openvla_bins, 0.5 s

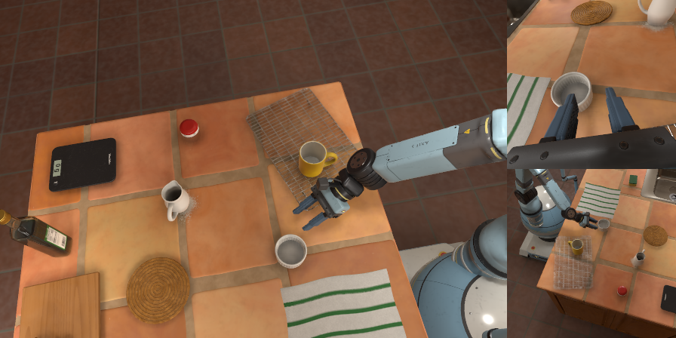R 136 135 1025, -67 61 43, -45 -79 42, 42. Camera 1090, -6 -44 -89

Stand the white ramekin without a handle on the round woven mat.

126 138 133 128 127 127 115
